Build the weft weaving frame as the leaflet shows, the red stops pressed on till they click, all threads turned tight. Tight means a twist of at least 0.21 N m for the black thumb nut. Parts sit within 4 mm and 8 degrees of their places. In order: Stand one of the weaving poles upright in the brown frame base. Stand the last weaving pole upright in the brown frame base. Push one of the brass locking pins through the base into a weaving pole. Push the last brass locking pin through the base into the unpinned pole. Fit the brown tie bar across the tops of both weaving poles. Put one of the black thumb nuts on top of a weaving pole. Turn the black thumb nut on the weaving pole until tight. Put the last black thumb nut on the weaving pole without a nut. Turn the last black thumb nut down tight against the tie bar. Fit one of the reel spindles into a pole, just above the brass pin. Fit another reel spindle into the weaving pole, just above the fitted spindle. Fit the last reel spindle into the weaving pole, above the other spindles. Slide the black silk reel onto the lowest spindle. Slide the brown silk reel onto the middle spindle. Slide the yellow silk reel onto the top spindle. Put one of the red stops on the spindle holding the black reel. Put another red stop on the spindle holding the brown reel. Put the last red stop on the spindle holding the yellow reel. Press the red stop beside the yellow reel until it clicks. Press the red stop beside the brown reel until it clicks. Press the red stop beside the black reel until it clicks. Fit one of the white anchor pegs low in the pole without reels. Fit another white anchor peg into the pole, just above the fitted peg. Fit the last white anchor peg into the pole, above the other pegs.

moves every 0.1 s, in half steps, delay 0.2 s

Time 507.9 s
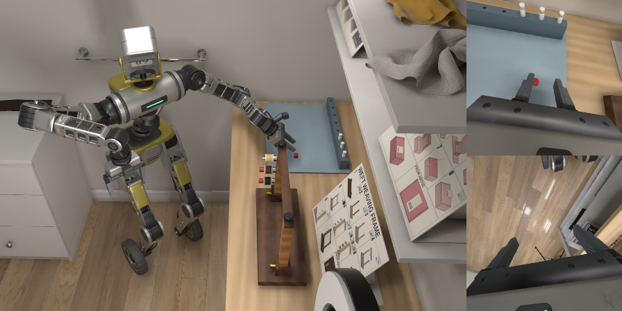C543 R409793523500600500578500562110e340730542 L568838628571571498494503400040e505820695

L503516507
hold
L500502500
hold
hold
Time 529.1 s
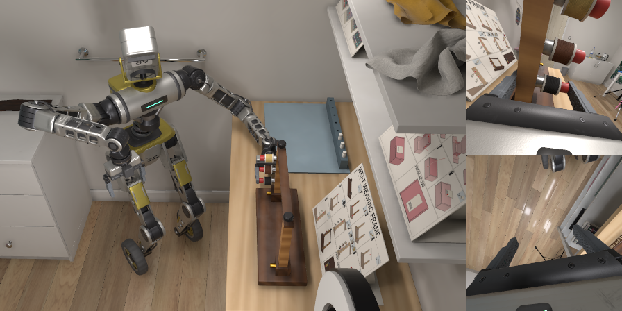C543 R409793523500600500578500562110e340730542 L537827563498499400400500502092e506826682

L500500500
hold
hold
hold
L501500506
L501500516
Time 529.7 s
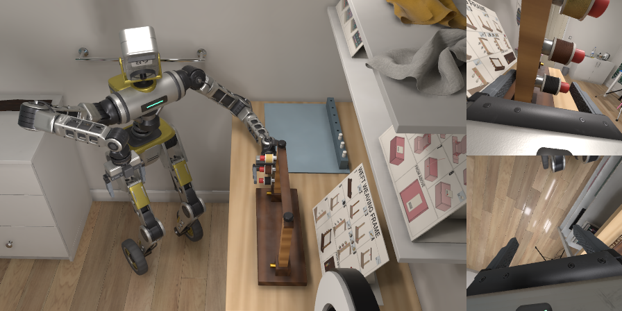C543 R409793523500600500578500562110e340730542 L537827563499500400400500501108e506826683

L500500533
L500498545
L504492556500500502500
L509482563498500502500
L517464566496500501500
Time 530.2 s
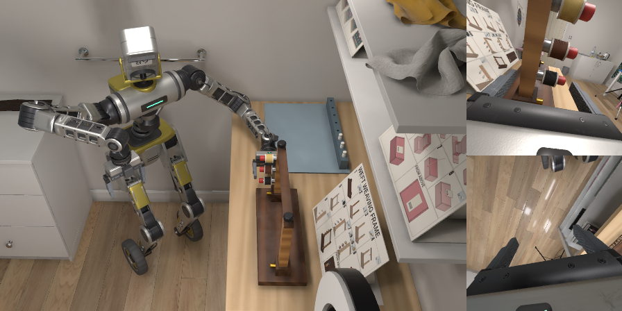C543 R409793523500600500578500562110e340730542 L537826573500500400400500500108e504824691

L525448567494500501500
L533436569493500503500
L539430570
L544430571
L544434573502500500500
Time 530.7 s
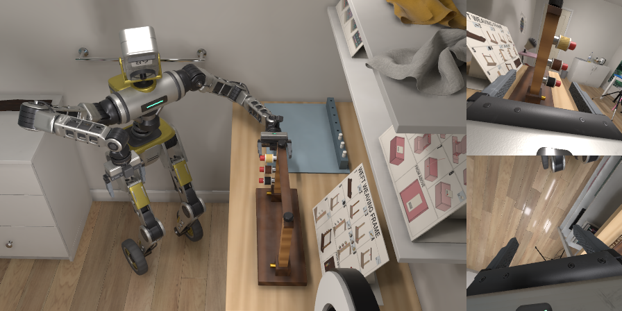C543 R409793523500600500578500562110e340730542 L544812592500496400400498500108e502816705

L541444568504500499500
L534454559505500497500
L527468541505500497500
L518482525
L508492512
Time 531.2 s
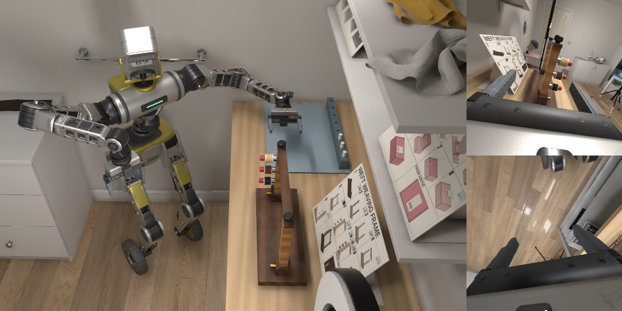C543 R409793523500600500578500562110e340730542 L554798609500500400400500500108e502806713

hold
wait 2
B503500499
B514500495
B528500491
B541499486
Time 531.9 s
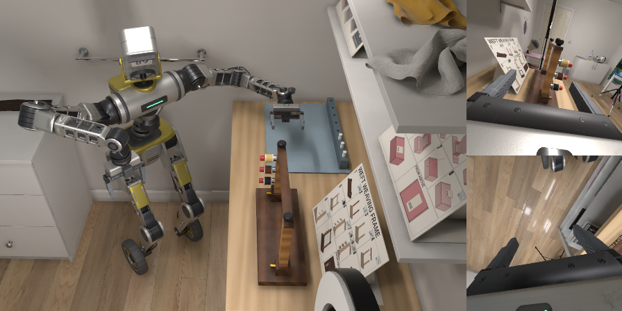C543 R409793523500600500578500562110e340730542 L555796610499500400400500501108e503805713

B551499483
B557499481
B558499481
B555499482
B548500484
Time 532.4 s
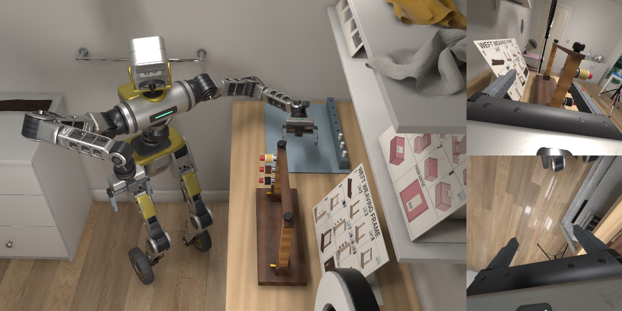C543 R417793505500600500582500558110e349730527 L567796583494500400400500506108e520805689

B537500487
B524500492
B510499497
hold
hold
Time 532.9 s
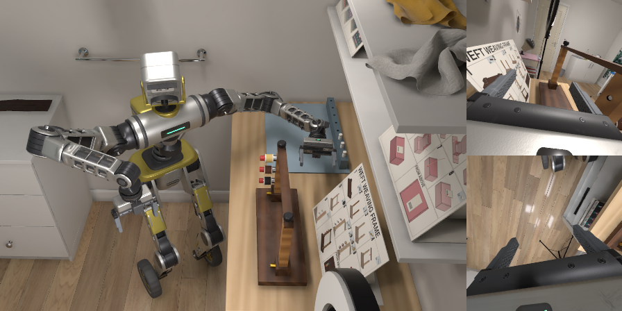C543 R424793484500600500585500553110e358730511 L579797554488500401401500512108e538805663

hold
hold
hold
hold
L500494500500500500460
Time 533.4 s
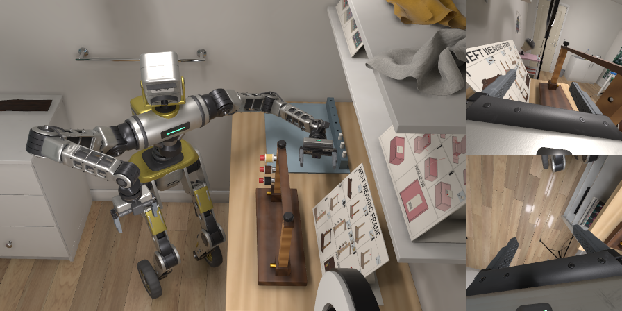C543 R424793485500600500585500553110e357730511 L578797555489500401401500511108e537805664

L500484500500500500460
L500472500500500500460
L500464500500500500468
L500460500
L500462500
L500470500
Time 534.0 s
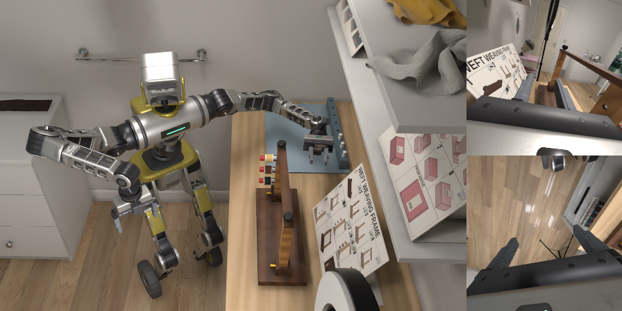C543 R424793485500600500585500553110e357730511 L578790555489500401401500511036e539802664

L500480500
hold
hold
L500500500
hold
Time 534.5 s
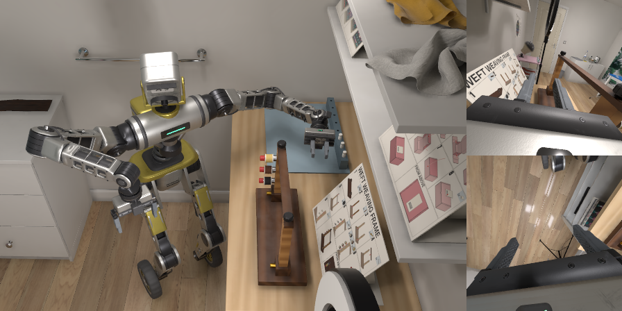C543 R424793485500600500585500553110e357730511 L578784555489500401401500511036e540800664

hold
L502502502502500498500
L505504505505500497500
L512510510509500493500e503500496
L522518516516500491500e503504494
L530524524522496490500e503502494
L543532534528492489500e503502494
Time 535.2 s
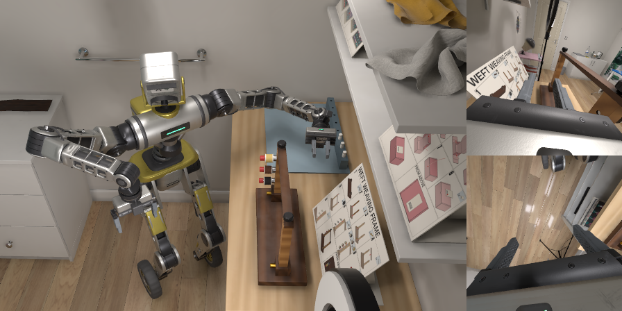C543 R424793485500600500585500553110e357730511 L580786556489506401401503512036e540799664

L553540544536490490500e503502494
L565546556541484495500e505502493
L575548570545476498500e505502493
L579550583546470502500e506502491
L579550595546464506500e503502492
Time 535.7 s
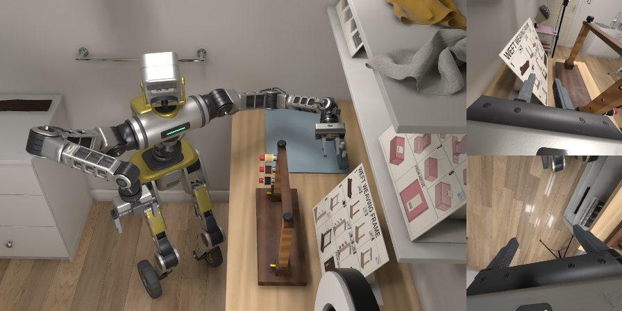C543 R424793485500600500585500553110e357730511 L596798571503542409400508500036e541801662

L575548606545460510500e505500493
L568544611542456515500e505500493
L556538609538456517500e505500493
L541532603532458516500e503502494
L529524590526462515500e503500494
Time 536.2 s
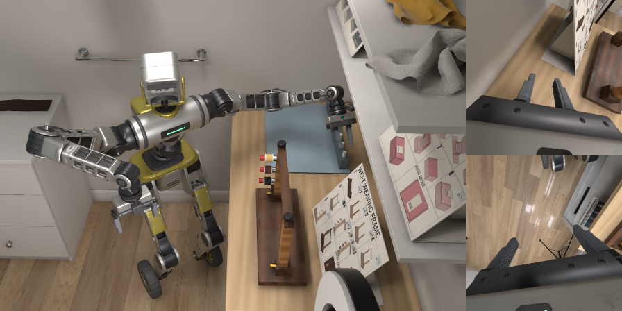C543 R424793485500600500585500553110e357730511 L614809597523572435405503469036e542801660

L518518572520468514500e503500496
L511514553514476511500e503500496
L505508529509488506500
L502502511504496501500
hold
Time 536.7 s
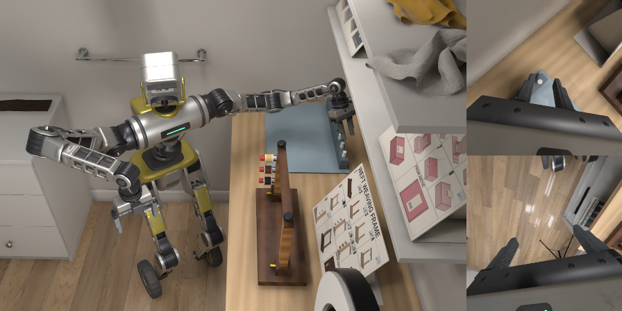C543 R424793485500600500585500553110e357730511 L620815618529586459418500443036e543801659

L500500500500500500500
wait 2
L500506500
L500516500
L500530500
L500542498
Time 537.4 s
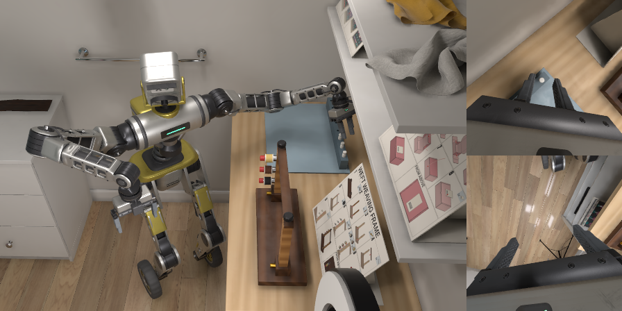C543 R424793485500600500585500553110e357730511 L620816619529587459418500442036e542802659

L500550500
L500550500
L500538500
L500524500
hold
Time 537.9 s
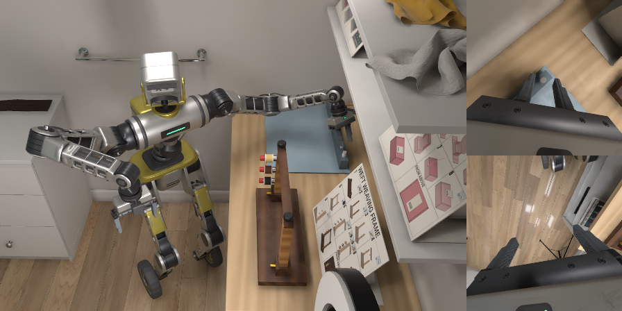C543 R424793485500600500585500553110e357730511 L620826618529587459418500442036e540807659

L500504500
L500500500
hold
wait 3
L500504498
L500512498
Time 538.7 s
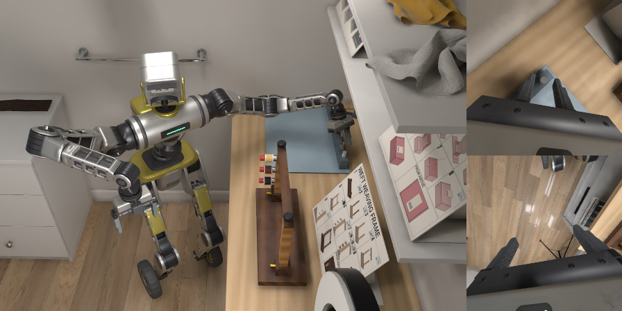C543 R424793485500600500585500553110e357730511 L620830618529587459418500442036e539808659

L500524498
L503532496
L503536494
L501536494
L501526496
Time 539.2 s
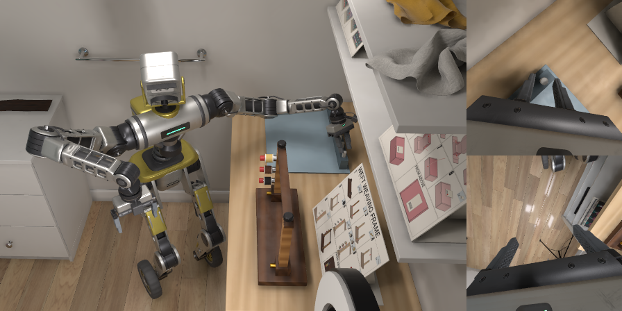C543 R424793485500600500585500553110e357730511 L620836617529587459418500442036e538810659

L500516498
hold
hold
hold
hold
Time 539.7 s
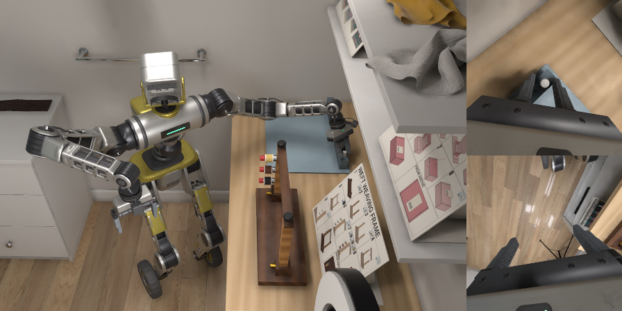C543 R424793485500600500585500553110e357730511 L620840617529587459418500442036e537811658

hold
L500500502
hold
hold
hold
L500500500500498500464
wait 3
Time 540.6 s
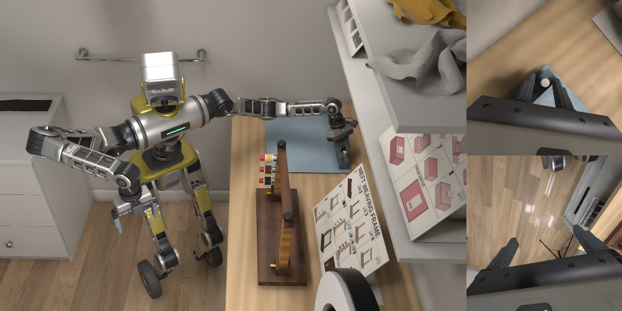C543 R424793485500600500585500553110e357730511 L620840617529587459419500442015e537812658

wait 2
L494492489500504500500
L486484475500510500500
L471468454500516500500e505500493
L459452434498522498500
L450442416498528498500
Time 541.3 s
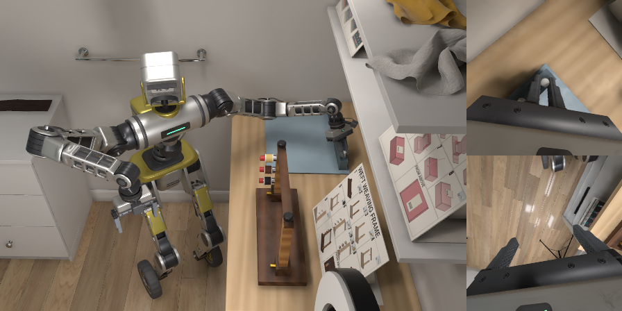C543 R424793485500600500585500553110e357730511 L618838614527587458416500446015e538811658

L444434405498534500500
L440432402500534500500
L440432402500534498500
L440432404498534498500
L441432406498534500500e537448472
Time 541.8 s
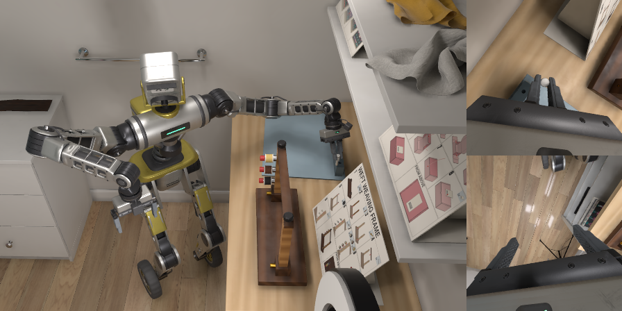C543 R424793485500600500585500553110e357730511 L605823592517586453405502468015e542806655

L449442418498530500500e535442474
L459452432498524498500e526452476
L464456441498522500500e525466464
L462456441498522500500e522494445
L462454437498522500500e520514422
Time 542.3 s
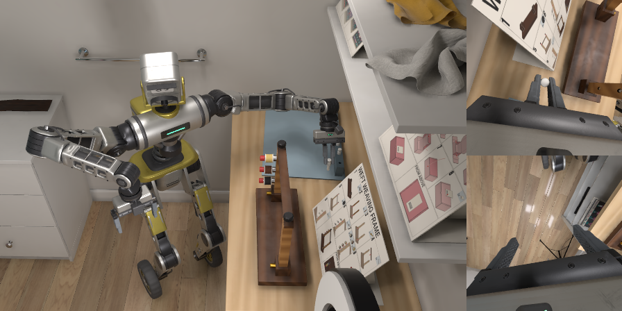C543 R424793485500600500585500553110e357730511 L590806567504586449400504499015e553791647

L459452432500524498500
L451444420500528498500
L442436411498532498500e517466403
L437432410501532494500e513442415
L433430417502532490500e506430428
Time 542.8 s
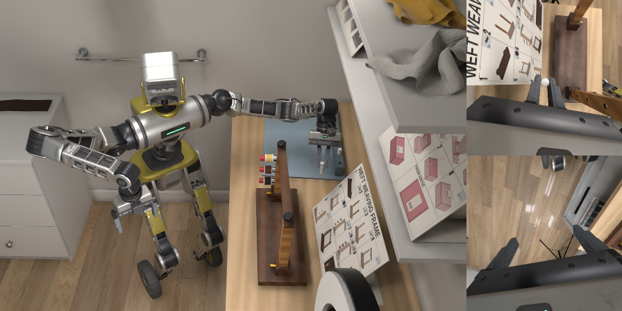C543 R424793485500600500585500553110e357730511 L578792547492586450403504523015e559789622

L426430426503532484500e501420435
Re500500500 L420432433506530479500e493414438
L415432440506530475500e484412438
L412432444507530471500e474408439
L412432446509530469500e460398436
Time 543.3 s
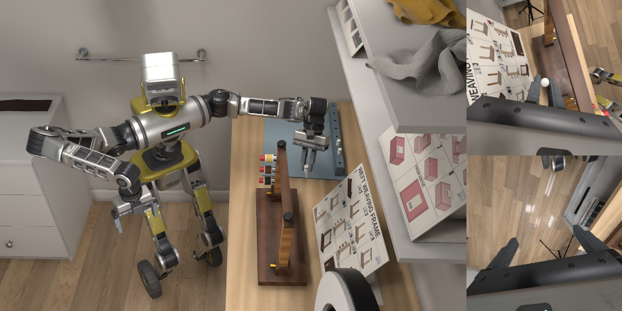C543 R424793485500600500585500553110e357730511 L560775527489589457414514549015e559771606

L412432446509530469500e446396436
L414436446509530469500e434400438
L420444447509528469500e425410442
L436474450510524467500e432438449
L453512455510520465500
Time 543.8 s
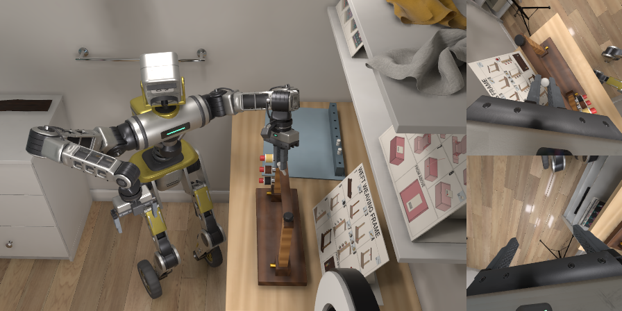C543 R424793485500600500585500553110e357730511 L534755510507594468442530575015e542739585

L472554461511516461500
L488586465513510460500
L495602469513508460500
L497606469513508460500
L497606469511508459500
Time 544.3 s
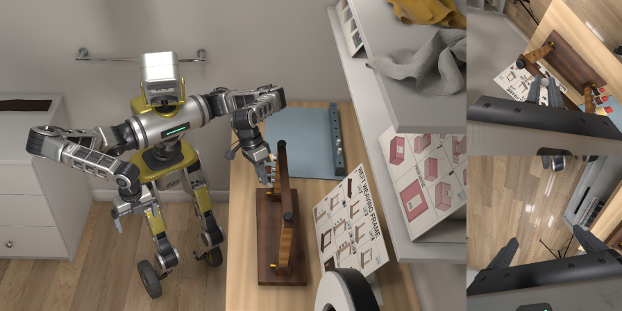C543 R424793485500600500585500553110e357730511 L525766499536590476466536587015e533739573

L497606469512508457500
L497606469513508458500
L498604467513506460500
L498600467511506459500
L499596469511508461500
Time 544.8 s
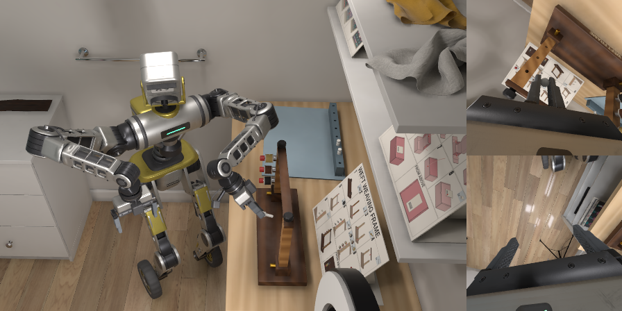C543 R424793485500600500585500553110e357730511 L524793491565574483485534593015e525748562

L504582474510508467500
L512564480506504475500
L515540486504502487500
L511520494503502494500e498522498
L507508497
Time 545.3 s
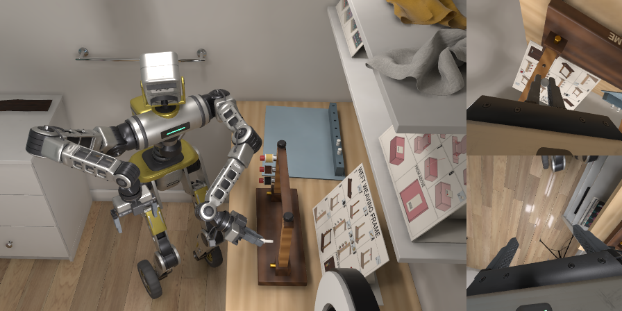C543 R424793485500600500585500553110e357730511 L525817483585551485501527596015e511764550

hold
hold
hold
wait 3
L502504500
L504512499
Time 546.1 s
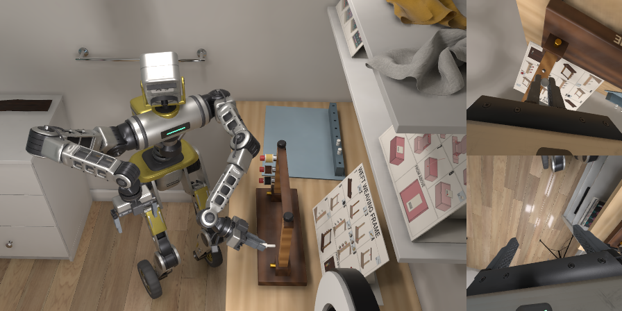C543 R424793485500600500585500553110e357730511 L527820482586549485502525597015e511767550

L507520495
L507526493
L509526493
L509522493
L507514495
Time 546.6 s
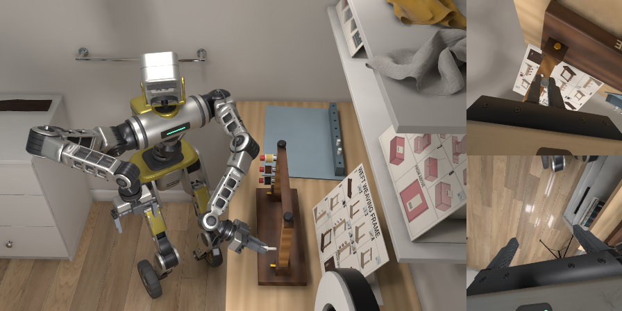C543 R424793485500600500585500553110e357730511 L529825481586549486502525597015e510771549

L504506499
L502502500498500500500
hold
L500500500
hold
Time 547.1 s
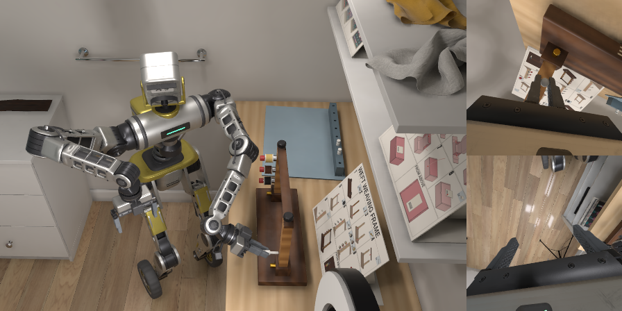C543 R424793485500600500585500553110e357730511 L530827480586548485502526597015e510772549

hold
L502498498
hold
L504500499
L506500499
L508500499
L508500499
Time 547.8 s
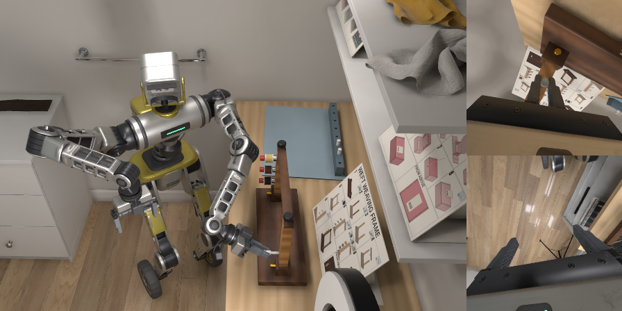C543 R424793485500600500585500553110e357730511 L531827480586549485502526597015e510772549

L508500499
L510500502
L510500502
L510500500
L498500500
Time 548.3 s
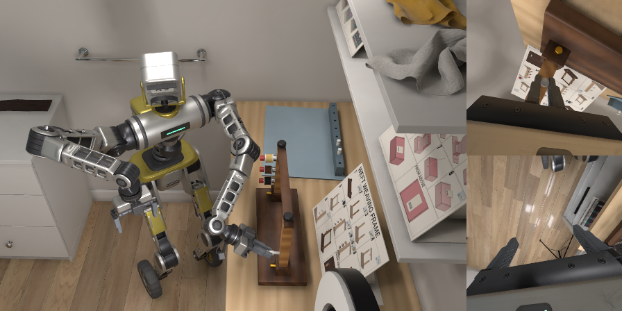C543 R424793485500600500585500553110e357730511 L533827480586549485502526597015e511772550

L494500501
hold
hold
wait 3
L504500501
L508500499
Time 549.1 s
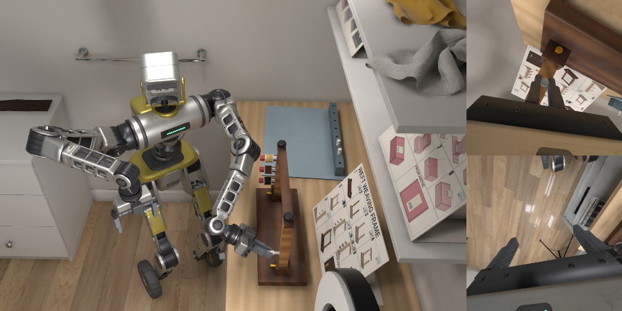C543 R424793485500600500585500553110e357730511 L533827480586549485502526597015e511772550

L512500500
L510500500
L510500500
L510500500
L510500500
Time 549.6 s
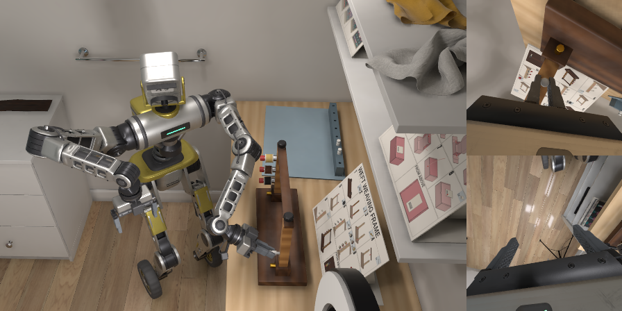C543 R424793485500600500585500553110e357730511 L536827480586549485502526597015e512772550

L510500500
L510500500
L510500500
hold
hold
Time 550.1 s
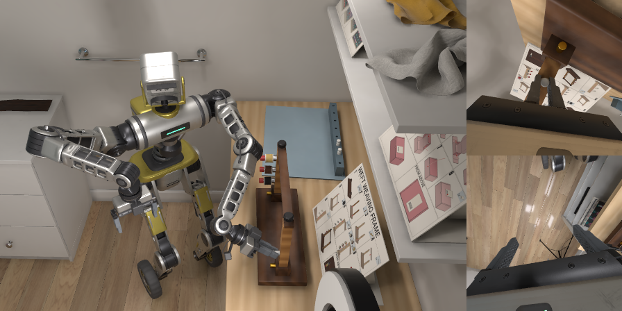C543 R424793485500600500585500553110e357730511 L538827480586549485502526597015e513772551

hold
L500500500
hold
hold
hold
L502500500500500500521
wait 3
L498500500
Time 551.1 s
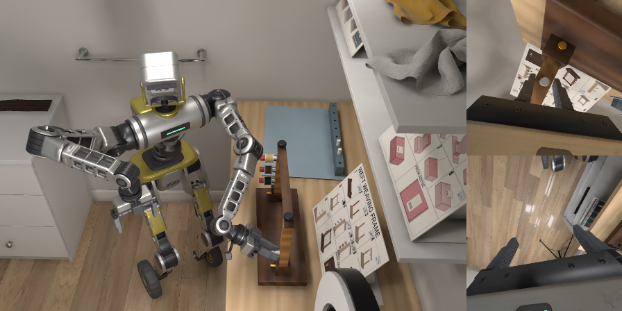C543 R424793485500600500585500553110e357730511 L538827480586549485502526597036e514772551

L494498501
L486494502
L471490503
L461490505
L459490505
L463492504
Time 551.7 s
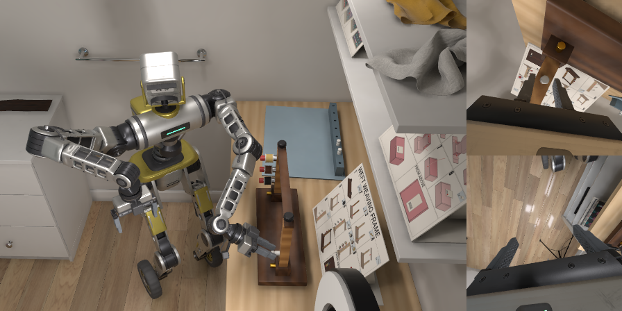C543 R424793485500600500585500553110e357730511 L534826481586549485502526597036e512771550

L473494503
L486496502
hold
hold
hold
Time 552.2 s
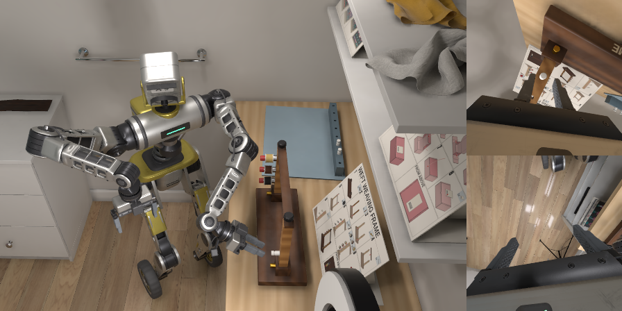C543 R424793485500600500585500553110e357730511 L526824481586549485502526597036e509770549

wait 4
L501490506
L500478514495498503500
L501458527490498508500
L501440541487498514500
L501420551485496518500
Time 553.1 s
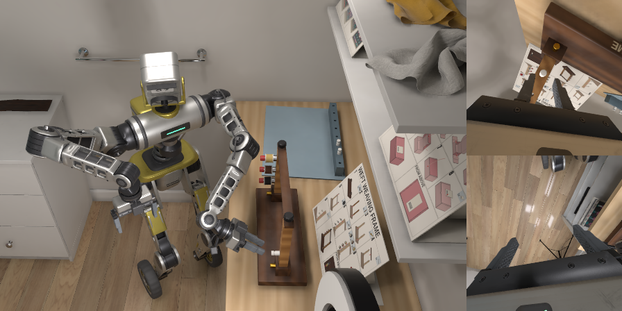C543 R424793485500600500585500553110e357730511 L526821483585550484501528596036e514765551

L502410559482494519500
L501404561480494519500
L501404561480496519500e549424567
L501404563480496519500e540424574
L499404563480494519500e529424580
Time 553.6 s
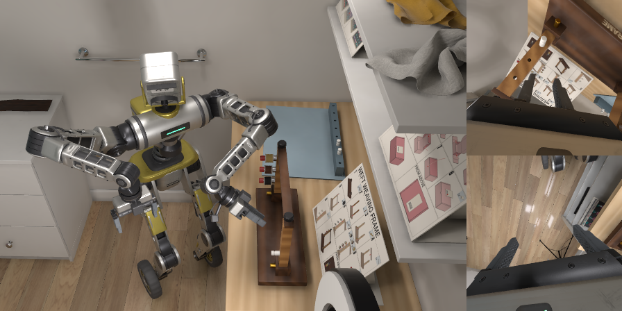C543 R424793485500600500585500553110e357730511 L526800497578559478493542591036e527750563

L501404561482494519500e526434582
L501404561482494521500e530452582
L503410563480494521500
L507418566480494519500
L516436574480490521500
